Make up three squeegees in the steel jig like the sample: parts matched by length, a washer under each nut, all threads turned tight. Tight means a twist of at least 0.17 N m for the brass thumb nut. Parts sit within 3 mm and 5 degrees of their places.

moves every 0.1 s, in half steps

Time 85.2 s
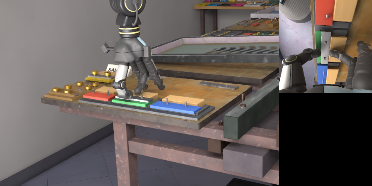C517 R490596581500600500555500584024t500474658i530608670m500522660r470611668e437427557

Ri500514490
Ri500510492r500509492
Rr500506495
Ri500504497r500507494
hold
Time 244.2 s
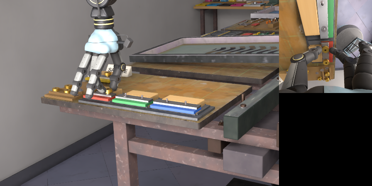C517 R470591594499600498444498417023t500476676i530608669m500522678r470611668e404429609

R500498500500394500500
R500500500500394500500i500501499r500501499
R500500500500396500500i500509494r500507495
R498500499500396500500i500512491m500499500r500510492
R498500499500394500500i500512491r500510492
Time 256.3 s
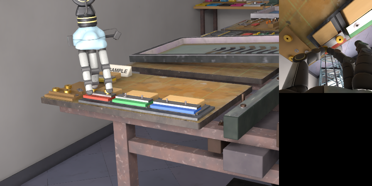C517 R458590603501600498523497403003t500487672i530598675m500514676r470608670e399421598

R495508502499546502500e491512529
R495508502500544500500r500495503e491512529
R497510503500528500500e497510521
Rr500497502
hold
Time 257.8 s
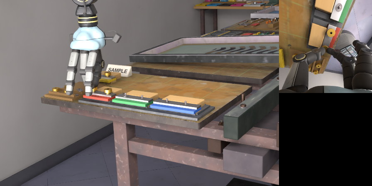C517 R458590602499600498467498406002t500487672i530594676m500513675r470600674e394424606

hold
R500500500500500500500
hold
hold
hold
R500500500500500500500
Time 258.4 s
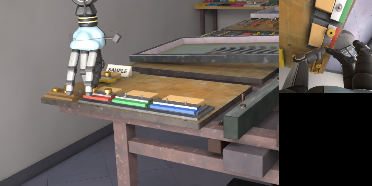C517 R458590602500600498467498405002t500487672i530594676m500513676r470600674e394424606

hold
hold
hold
R500500500500500500500
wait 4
R499502502500502500500t500509496i500503499m500478490r500500499
R498506504500504500500t500500499i500513494m500491496r500510494
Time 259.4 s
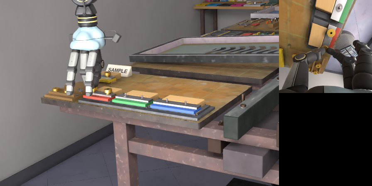C517 R458590602500600498468498405002t500487672i530596676m500513676r470600674e394424605

R498510504499504502500t500489503i500519490m500507501r500516490
Rt500484503i500521487m500514502r500518488
R498508504t500482504i500516489m500516503r500514489
R498508504500502500500t500479505i500513490r500511491
R500504500t500488503m500504501
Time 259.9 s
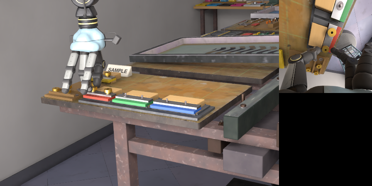C517 R458591603499600497466497406035t500470676i530622659m500528678r470623658e395425607

Rt500498501
Rt500502500m500499500
hold
R500494500
R498486499
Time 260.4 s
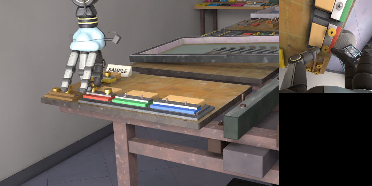C517 R458590603499600498466497406034t500470676i530623659m500527678r470625657e395425607

R491478505500492500500t500501500
R477478516500476500500
R462482526500454500500
R450492532500426500500
R447498533500408500500
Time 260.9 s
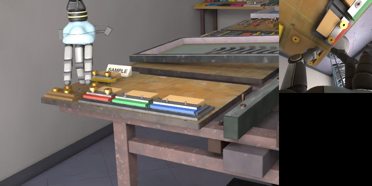C517 R449586609501600497508497400033t500470676i530623659m500527678r470625657e388420600

R447504533500402500500
R447512533500404500500
R450520532500408500500
R456524528499422502500
R466522522501446503500
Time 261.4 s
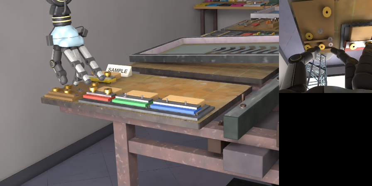C517 R436590617502600498578497438033t500470676i530623659m500527678r470625657e388418596

R478516514502470501500
hold
hold
hold
hold
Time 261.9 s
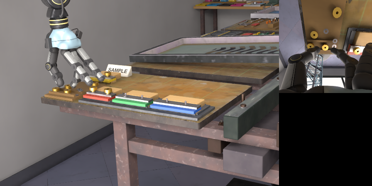C517 R434592618503600499583497444033t500470676i530623659m500527678r470625657e389418596

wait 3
R500502500t500501500m500499500
R499506497t500504499i500501499m500494499r500498501
R499510497500498500500t500502500i500502498m500499500r500499500
R501512498t500503499i500501499m500497499r500499500
R501512498t500501500i500503497m500501500r500502499
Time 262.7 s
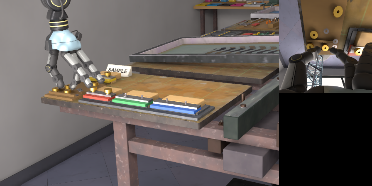C517 R434594618503600499584497445028t500473676i530622659m500524678r470623657e391419597

R498512499499500502500t500500501
R498512499t500499500
R501512498
R501510498
R500510500
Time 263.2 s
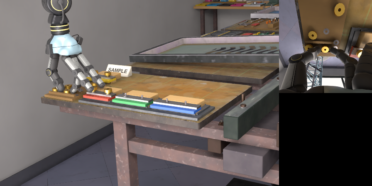C517 R434597618502600498584498445029t500473676i530622659m500525678r470625657e394421600

R500508500
R500500500
hold
Rt500500501
hold
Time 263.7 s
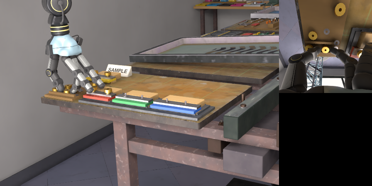C517 R434597618502600499584498445028t500473676i530622659m500525678r470625657e394421600

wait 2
Rt500501500i500502498
Rt500505500m500496501
hold
Rt500505500m500495500
Rt500501499m500498499
Rt500504499i500501499m500494498r500497502
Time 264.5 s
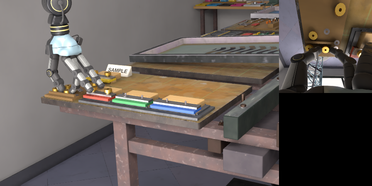C517 R434597618502600499584498445021t500477676i530621660m500521678r470625657e394421600

Ri500498501r500495505
Ri500497503r500493506
Ri500497502r500492506
Ri500498502r500493505
Rr500494504
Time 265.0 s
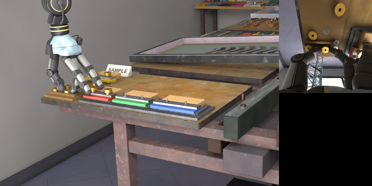C517 R434597618502600499584498445020t500477676i530618663m500520678r470615665e394421600

R500500500i500495504r500494504
R503492499i500496503r500494504
R503482499500498500500
R503474497500488500500
R506468496500474500500i500498501
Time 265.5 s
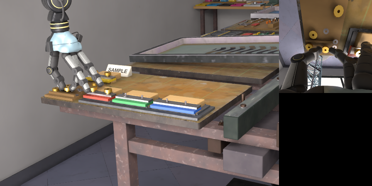C517 R435594618502600499585497448020t500477676i530614666m500520678r470608669e392419597

R510470493500466500500
R512474492500464500500i500498501
R513480491500464500500i500496502
R516484490500464500500
R517488488500462500500
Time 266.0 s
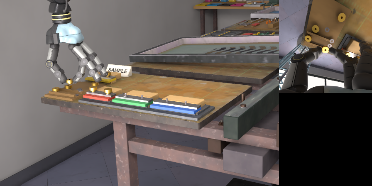C517 R438587615503600500598497479020t500477676i530609669m500520678r470608669e391415588

R518490489500462500500
R518492489500464500500
R516496490500464500500
R516498490500464500500
R516498490500464500500
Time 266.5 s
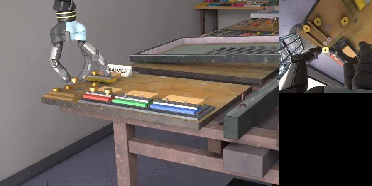C517 R442586612503600500599497513020t500477676i530608669m500520678r470608669e395414583

R516496490500464500500
R516498490500462500500
R516498490500462500500
R514500489500464500500
R514500489500464500500
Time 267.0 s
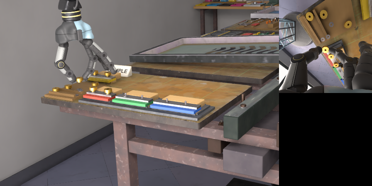C517 R447585610502600501588497547020t500477676i530608669m500520678r470608669e399414579

R514500489500464500500
R515500491500464500500
R513500491500464500500
R513500491500464500500
R514500489500462500500
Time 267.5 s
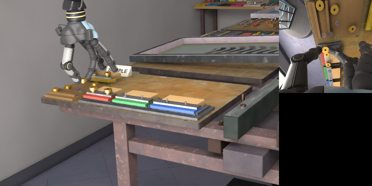C517 R450585607502600502567497574020t500477676i530608669m500520678r470608669e404415575

R516500490500462500500
R515498491500464500500
R512498492500464500500
R513500491500464500500
R513500491500464500500
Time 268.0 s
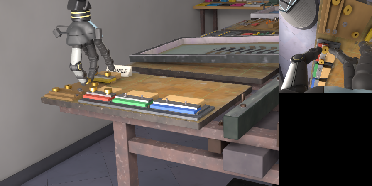C517 R454585605501600502538497592020t500477676i530608669m500520678r470608669e408415571

R513500491500464500500
R513500491500464500500
R513500491500462500500
R515500491500462500500
R514498493500464500500e510502492
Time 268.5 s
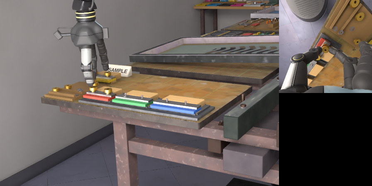C517 R458585602500600502504498600020t500477676i530608669m500520678r470608669e412416568

R512498492500464500500e509502491
R513500491500464500500e512502488
R513502491500464500500e513504486
R513500491500464500500e513504486
R513500491500462500500e513502486
